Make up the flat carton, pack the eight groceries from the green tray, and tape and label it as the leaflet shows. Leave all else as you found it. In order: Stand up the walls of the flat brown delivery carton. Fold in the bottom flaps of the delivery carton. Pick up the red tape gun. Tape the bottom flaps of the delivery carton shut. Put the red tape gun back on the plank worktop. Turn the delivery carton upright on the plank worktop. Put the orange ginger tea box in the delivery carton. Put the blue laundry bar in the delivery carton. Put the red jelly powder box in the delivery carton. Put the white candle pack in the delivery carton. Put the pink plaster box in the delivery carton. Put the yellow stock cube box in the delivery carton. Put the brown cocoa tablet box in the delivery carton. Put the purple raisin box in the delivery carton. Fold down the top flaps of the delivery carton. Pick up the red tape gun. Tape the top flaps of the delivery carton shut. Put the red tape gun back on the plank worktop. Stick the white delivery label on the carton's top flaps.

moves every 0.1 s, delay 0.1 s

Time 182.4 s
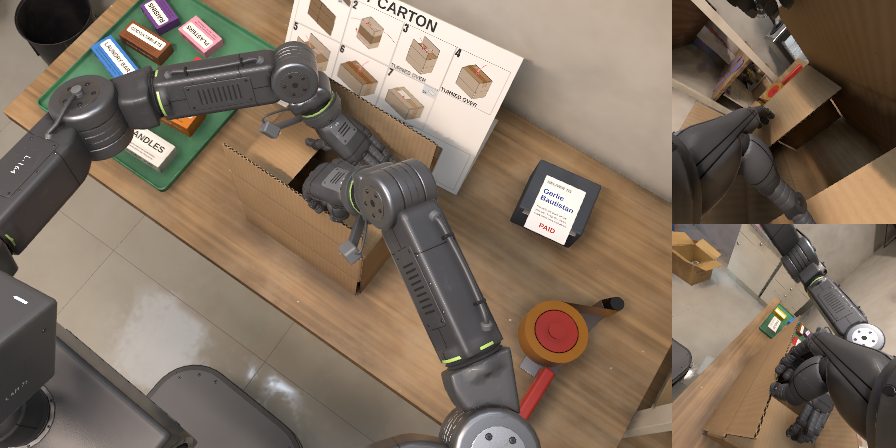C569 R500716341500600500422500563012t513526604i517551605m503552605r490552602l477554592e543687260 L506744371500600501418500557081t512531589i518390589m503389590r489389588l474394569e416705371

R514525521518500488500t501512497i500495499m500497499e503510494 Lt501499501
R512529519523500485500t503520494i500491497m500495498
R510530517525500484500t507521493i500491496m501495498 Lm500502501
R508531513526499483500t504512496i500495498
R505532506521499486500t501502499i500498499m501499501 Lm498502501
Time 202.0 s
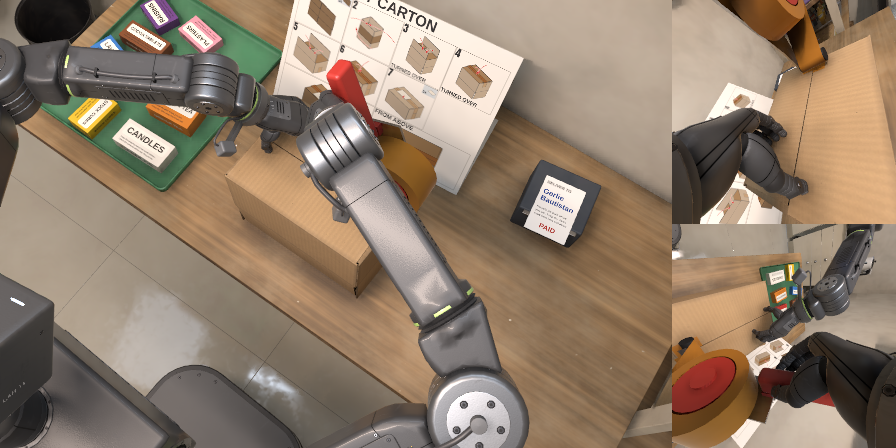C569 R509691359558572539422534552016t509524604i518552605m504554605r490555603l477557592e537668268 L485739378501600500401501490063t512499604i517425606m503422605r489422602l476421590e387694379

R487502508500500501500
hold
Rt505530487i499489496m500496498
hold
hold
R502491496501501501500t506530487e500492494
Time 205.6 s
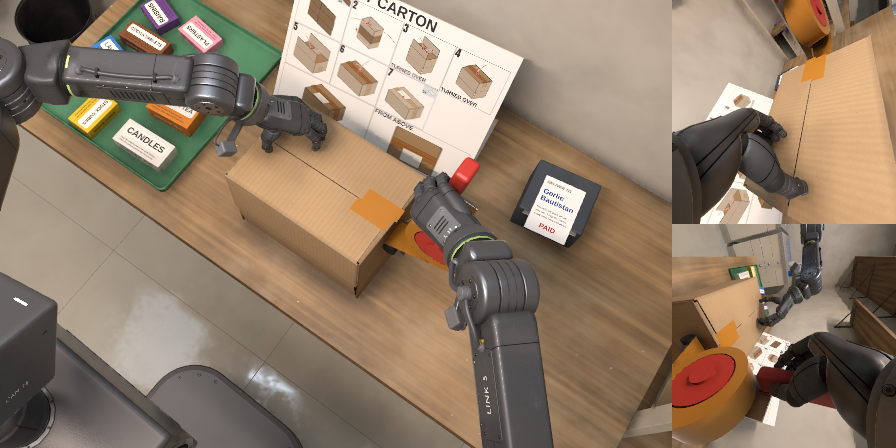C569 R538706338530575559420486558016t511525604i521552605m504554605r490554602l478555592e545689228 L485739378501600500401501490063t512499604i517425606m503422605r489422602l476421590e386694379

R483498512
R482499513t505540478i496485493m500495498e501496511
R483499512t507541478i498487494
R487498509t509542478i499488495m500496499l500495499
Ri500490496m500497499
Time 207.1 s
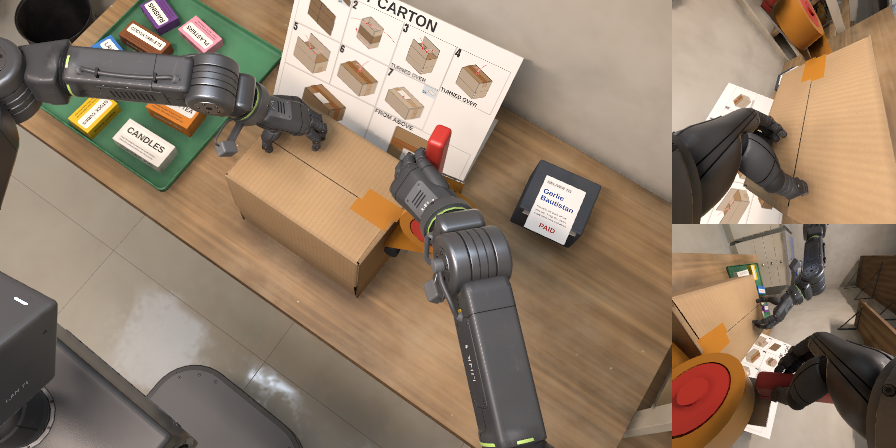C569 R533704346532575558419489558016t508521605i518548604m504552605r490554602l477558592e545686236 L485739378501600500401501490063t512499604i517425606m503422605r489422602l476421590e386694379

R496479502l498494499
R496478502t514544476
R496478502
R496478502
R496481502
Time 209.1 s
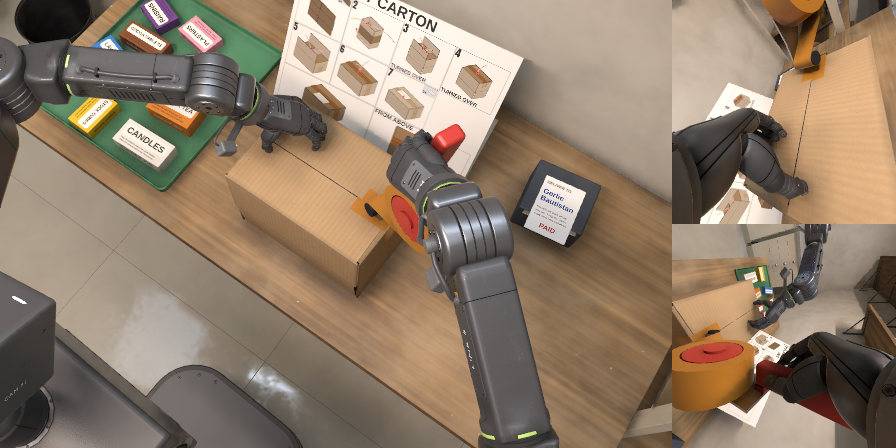C569 R530688343540575552418504558013t523530603i519558606m503553605r490549600l477549591e545678240 L485739378501600500401501490063t512499604i517425606m503422605r489422602l476421590e386694379

R472504517491499488500
R471508519491498488500t494533481
R470510520491498487500t494532480r500501501
R470511520491497487500t493531481
R471509519492497489500t492531481
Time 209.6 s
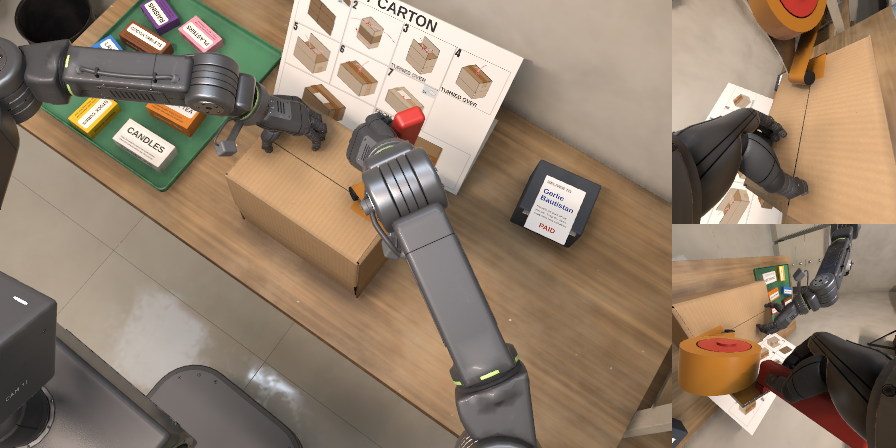C569 R520690350552574544420525554011t523532603i512558606m502552605r490548599l478549591e542671252 L485739378501600500401501490063t512499604i517425606m503422605r489422602l476421590e386694379

R474506518t491531481i504471488m502495498r500500501
R476504516t490532481
R478503516498500499500t488532480m501497499
R478504516t488534479i501475490r500498500
R478505516t488536478
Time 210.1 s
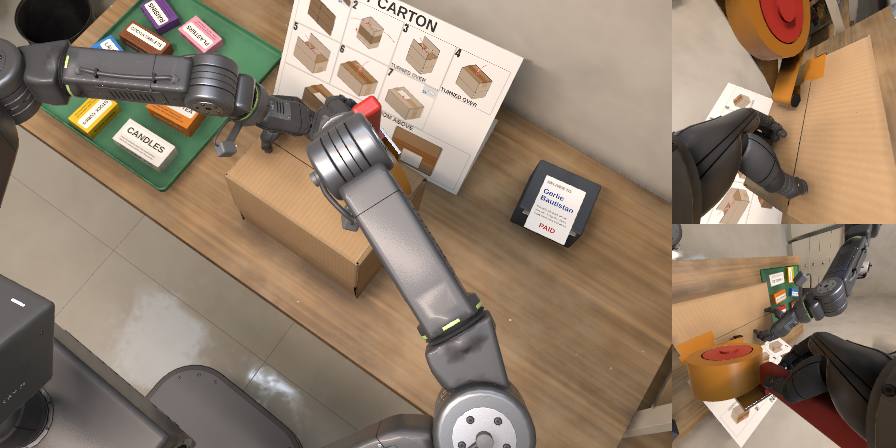C569 R510690356557571541421533552013t522527604i517556605m504550603r490548601l478549591e538667264 L485739378501600500401501490063t512499604i517424606m503422605r489422602l476421590e387694379

R482505513i499477491m500499500
R489505508t492540477i495479492r500498500
R495505504r500496498
hold
Rt499539479i499478492m501495499
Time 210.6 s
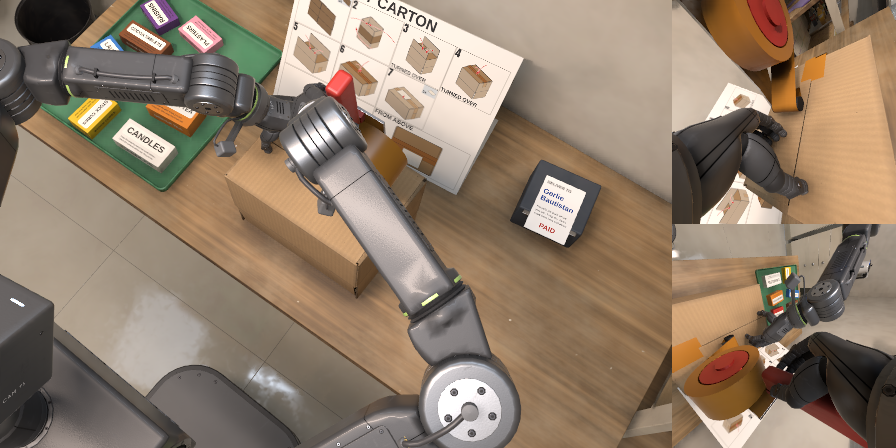C569 R504691360557572541421533551017t510524604i517555605m503553605r490549601l477549591e535666270 L485739378501600500401501490063t512499604i517424606m503422605r489422602l476421590e387695379

hold
R502501500i501477491
R504491497500502500500
R508480492501503500500
R518473484503504502500
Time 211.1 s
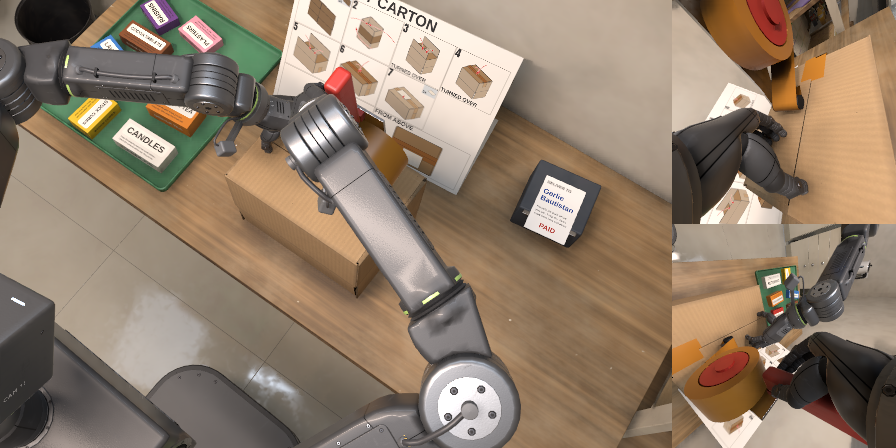C569 R505690360556572540421533552017t509525604i516556605m504554606r489551602l478549591e535666271 L485739378501600500401501490063t512499604i517424606m503422605r489422602l476421590e387695379

R527473477505503504500t503537480i500478492
R539481470506502507500e518507457
R547490465507501509500
R553495463508501511500
R554499462508501511500t504537481i502477491m500493497r501491496l499499500
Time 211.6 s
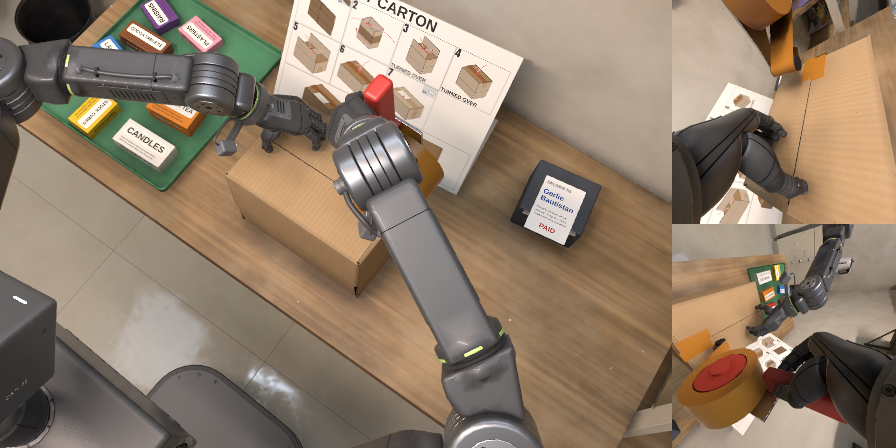C569 R518682350552574544420522556017t508526604i514556605m504555606r489552602l477550591e540667258 L485739378501600500401501490063t512499604i517424606m503422605r489422602l476421590e387694379

R555499462508501511500
R555500462508500511500
R555500462508500511500t504537480i504476490l501502500
R552499464507500511500
R537499473505500508500
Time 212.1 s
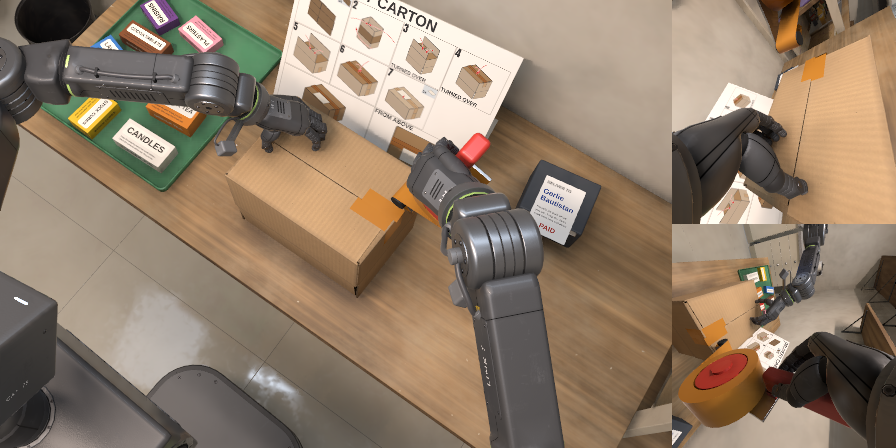C569 R539683335540575553419502558017t509526604i515556605m503555606r489551602l477550591e545677236 L485739378501600500401501490063t512499604i517424606m503422605r489422602l476421590e386694379

R521499485t504537480i501477491l500499500
hold
hold
R499499500500501499500t505537480i503476490
hold
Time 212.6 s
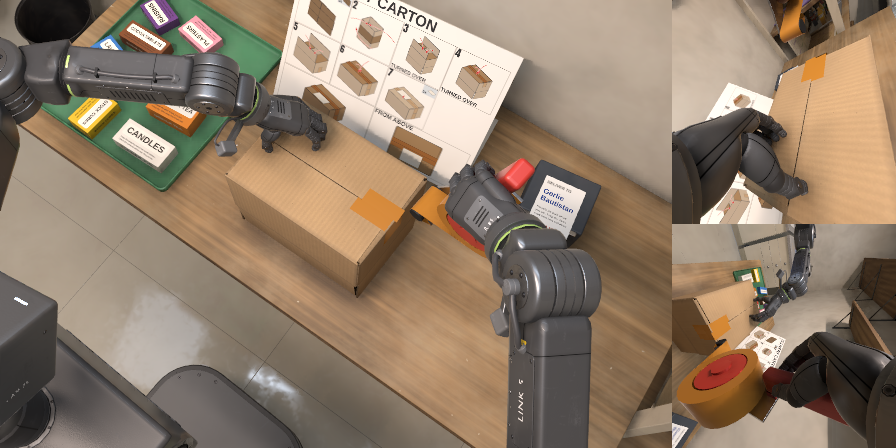C569 R546683330535576555419496558016t509526604i513556605m503555606r489551602l477549591e544681229 L485739378501600500401501490063t512499604i517425606m503422605r489422602l476421590e386694379

hold
Ri498480493
R499508499501500500500i496482494r501491496
R500526497502500502500
R501542495503500504500t504537480i496480492
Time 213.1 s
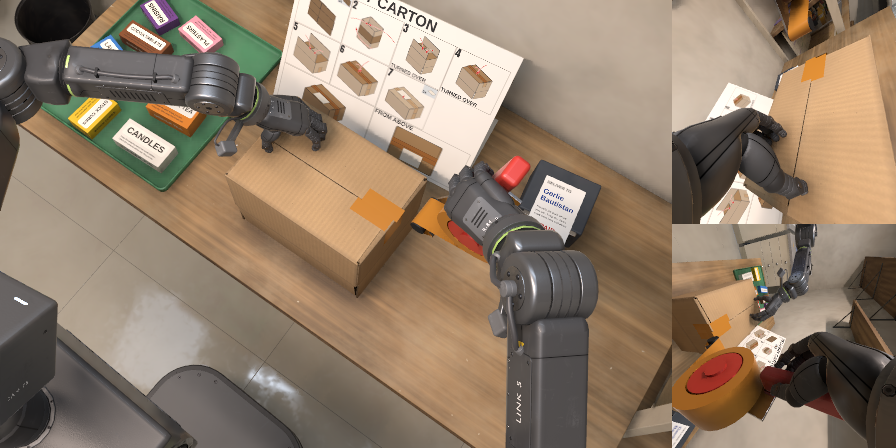C569 R546684330536575555419496558016t511526604i520556606m504554606r490552602l477550591e544681228 L485739378501600500401501490063t512499604i517425606m503422605r489422602l476421590e386694379

R502553493503500505500e497518477
R502556492503500505500t504537480i499478491e496516476
R501556493503499505500
R495547498503499504500
R486531506
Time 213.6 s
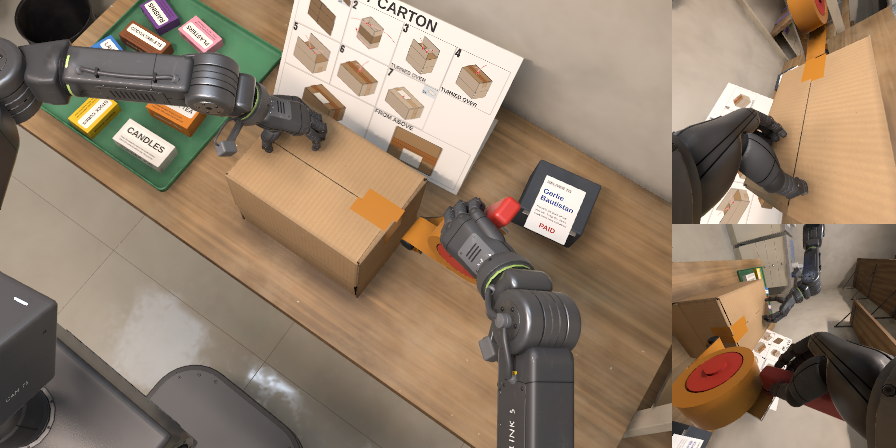C569 R547705328531575559419488558016t512526604i521555606m504554606r490552602l477550591e543687220 L485739378501600500401501490063t512499604i517425606m503422605r489422602l476421590e386694379

R479514513501500501500t504537480i495480493m500494498l501499500
R476501516
R477494517
R478490517i499478491l500499500
R479490517
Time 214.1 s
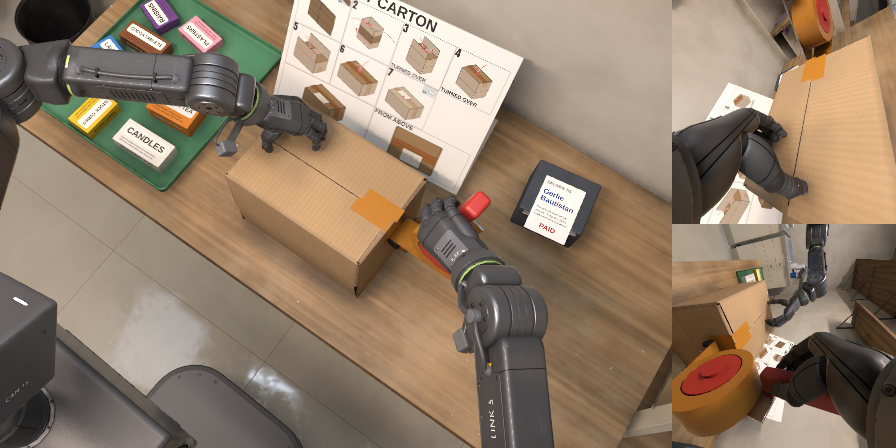C569 R540710333530575559419487558016t511526604i517555606m503554606r490552602l477551592e544689222 L485739378501600500401501490063t512499604i517425606m503422605r489422602l476421590e386694379

R480490516
R481492515t507537480i498482492m500495498r501489495l501496499
R481493515
R481493515t509540479i497486494l500495498
R480493515t510541479i497488495m500498499l499494499
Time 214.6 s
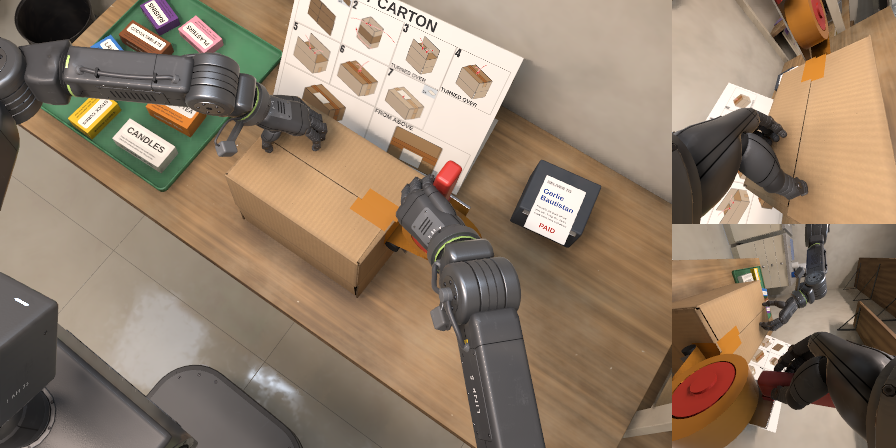C569 R534707339531575558419489558016t508522604i520550604m503552605r490552601l478553592e545688228 L485739378501600500401501490063t511499604i517425606m503422605r489422602l476421590e386694379

R482494513t511543478i498490496l499495499
Rt512544478
Rt513545477i500495498m500494496r500493496l498497499
Rt514546477i500497499l497497499
Rt515546477m500494497
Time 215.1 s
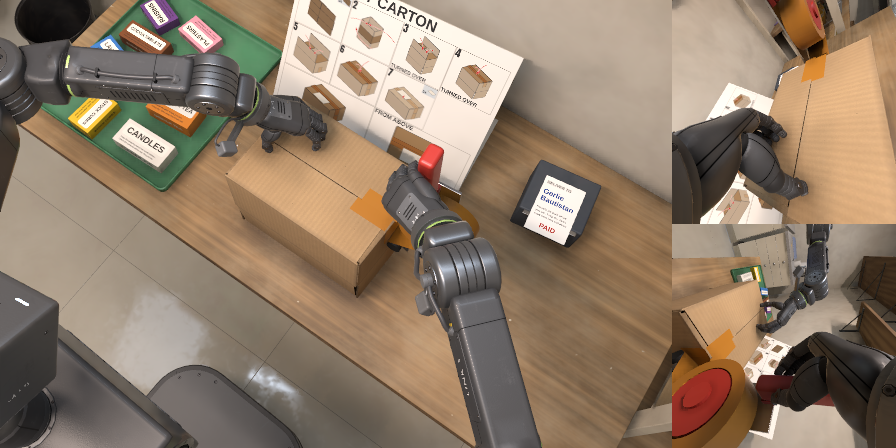C569 R530706342533575557419491559016t506518605i518546603m503549603r490550601l477553592e545686233 L485739378501600500401501489063t511499604i517425606m503423605r489422602l476421590e386694379

R495498502m501496498r501494497l497496499
R495497502
R495492501t514547476l498497500
R495486500
R495481500
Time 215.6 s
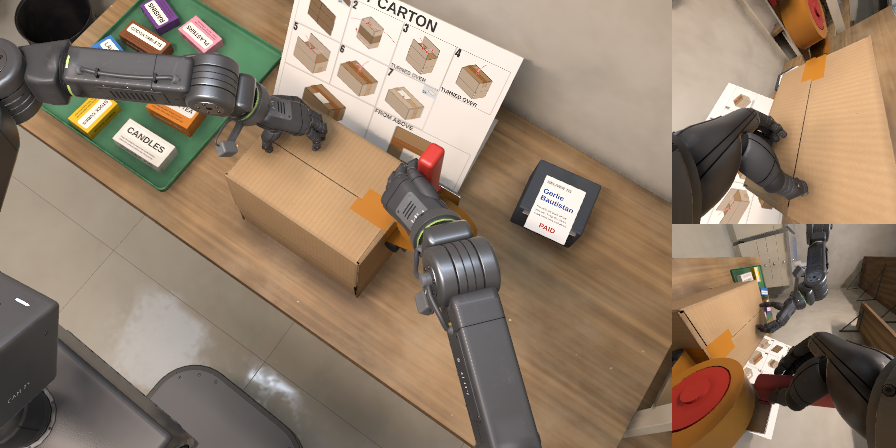C569 R530705342533575557419491558017t510518605i518547604m504548603r490550600l476552592e545686233 L485739378501600500401501489063t511499604i517425606m503423605r489422602l476421590e386694379

R495479500t513547476l498498500
R496478500
R494479501502499503500r500495498l499498500
R484482508498497497500
R472488516493495490500e498481532
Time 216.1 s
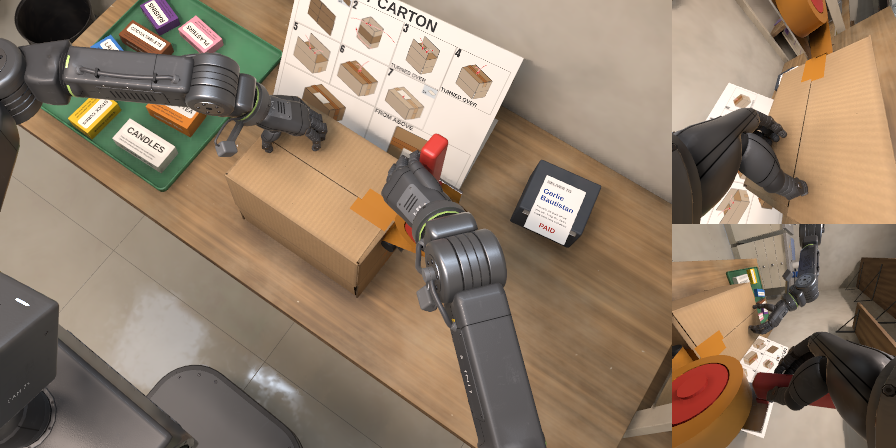C569 R529698341533575557419492558017t512518605i518547604m504549603r490550600l476553592e545684234 L485739378501600500401501489063t511499604i517425606m503423605r489422602l476421590e386694379

R463494524489496484500l499497499
R459499527487497481500
R458505528486499480500l500497499
R460507526487499480500l500496499
R470501520491500486500t509545476
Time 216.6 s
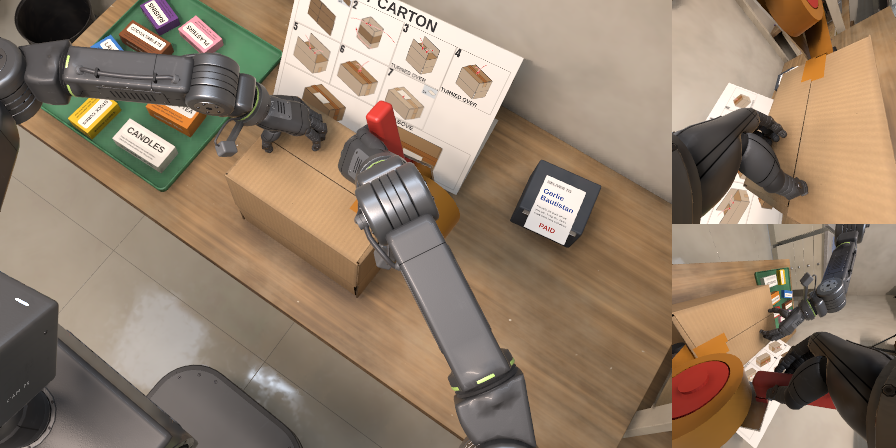C569 R517697350550574544419524553017t513519605i518549604m504550603r490550600l476553591e543674252 L485739378501600500401501490063t511499604i517425606m503422605r489422602l476421590e386694379

R481491512
R491483506
R494481503
R492485505t508544477l500496500
R487491508
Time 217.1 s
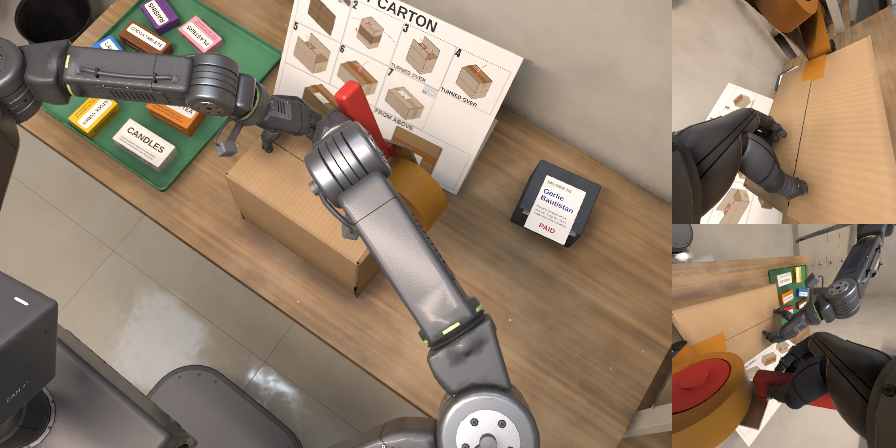C569 R512693354559571539422537551017t514521605i518550605m504550603r490550601l476552591e538667263 L485739378501600500401501490063t512499604i517425606m503422605r489422602l476421590e386694379

R484496511t506543477i499491497l501497500
R482499512r501494497
R482502512e494499512
R485504511l501497499e494498511
R490504508r500494497
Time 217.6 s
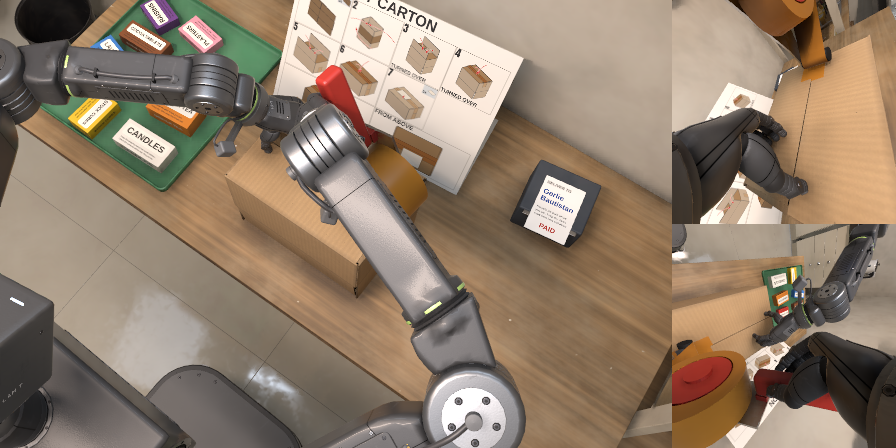C569 R505691358559571539422536551016t515522605i518551605m504551603r490550600l477552592e535665268 L485739378501600500401501490063t512499604i517424606m503422605r489422602l476421590e387694379

Rt506542478l502497499
Rt505542478
hold
Rl501498499
R501503501
L493500502
Rl501498500 L480483506
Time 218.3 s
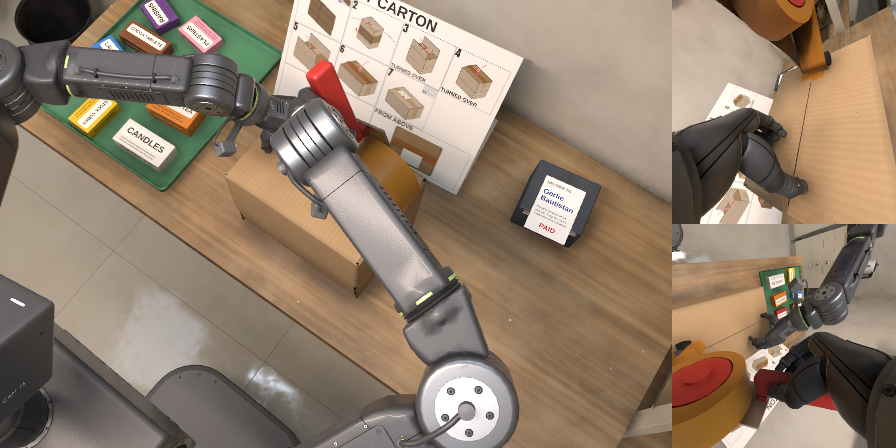C569 R503691359558571539422536551016t514522605i518551605m504551603r489551600l477552591e534664270 L485739378501600500401501490063t512499604i517424606m503422605r489422602l476421590e387694379

R494503505501498502500 L463470507
R482502511502496501500 L446462504t500501500i500499500m500501500
R471502517502495501500 L433464499t500495500i500505500m500504500r500506500l501509501
R467502520502496501500 L426467496i500510500m500510500r500511500
R468502522 L424469495t500495500m500510500l500508501
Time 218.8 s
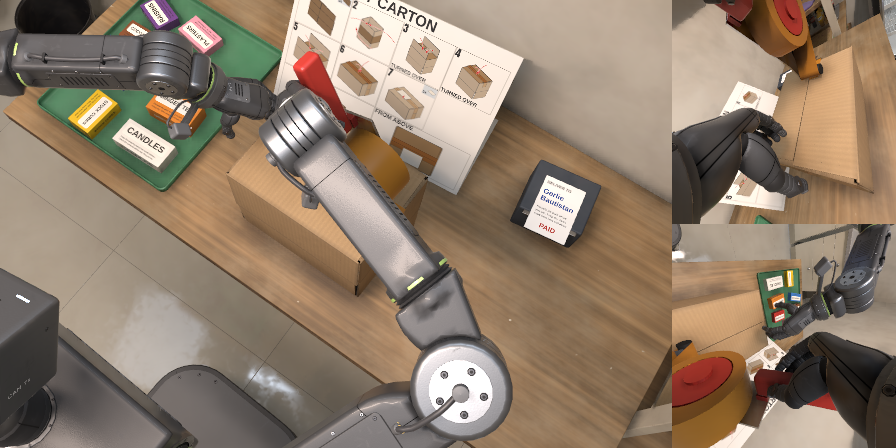C569 R498691363557570542420536548016t514522605i518551605m504551604r489551600l477553591e532663273 L467728380501600500401501490059t512496604i517425606m504424605r489425602l477426591e372691378

R469503522t505542478 L424470495t500495500i500504500m500505500r500505500
R470503521 L437479498502498497500t500495500i500502500m500503500r500502500
R470503520i499489496r501493497 L459493504506493489500
R471502520 L480503508510490482500t500496500i500503500m500502500
R471502521 L492507510512490477500t501488499i500508499m500504499
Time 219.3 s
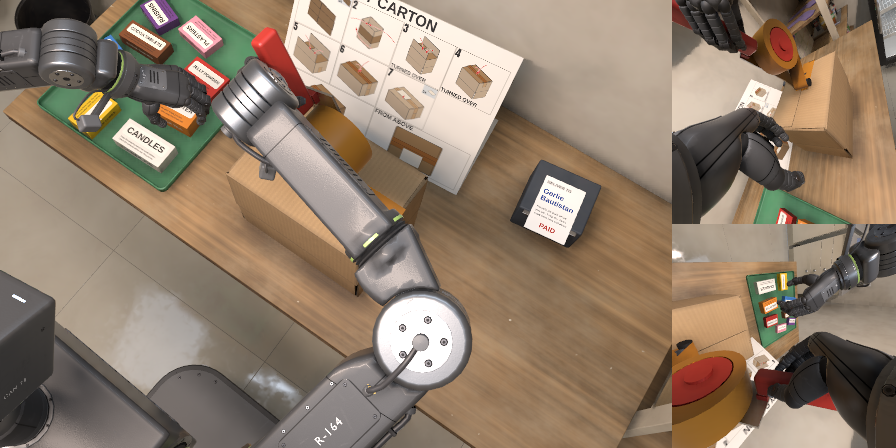C569 R485691372557570543420536547016t514522605i518551605m504551604r490551600l477553591e524662284 L443720380507600504401508486044t513489604i517433606m504433606r489432602l477431592e346689369

R471503521 L496505507513493475500t500499500i501500500m499500500
R470503521t504541478l502497499 L497502503513496475500m500499500
R470503520 L497498500513499476500
R470502520 L498496498512502477500i500498500m500499500
R484501511505500507500l501498500 L499494497512504479500
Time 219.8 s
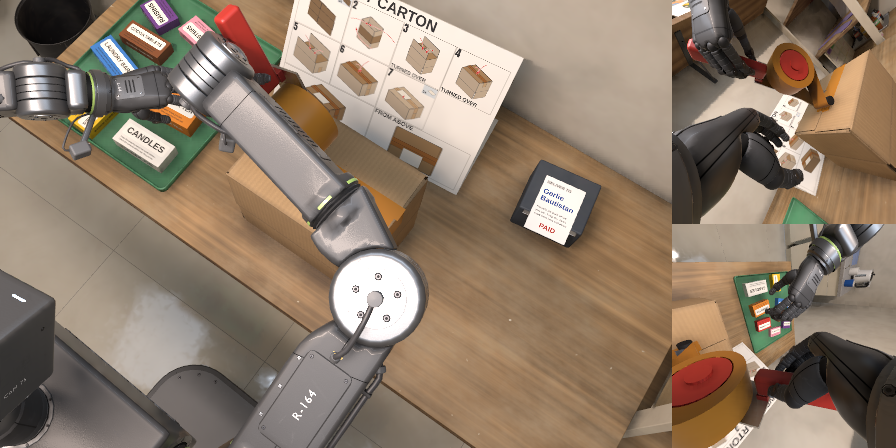C569 R473691381557570543420536547016t513522605i518551605m504551604r490551600l478553591e514661294 L442721383538590522411542482041t512487604i518434606m504433605r489433602l477431592e332690359

R508499494511500515500e528512483 L500494496511507482500
R535499477517500524500e561525456 L502495494511509485500
R555503463522500532500r501493497e579541434 L505495493510511488500
R564512457524500536500e581558421 L506497493510512490500
R565522456525499538500t506542477i499481491r500498500l500499500e568570410 L506499494509513492500
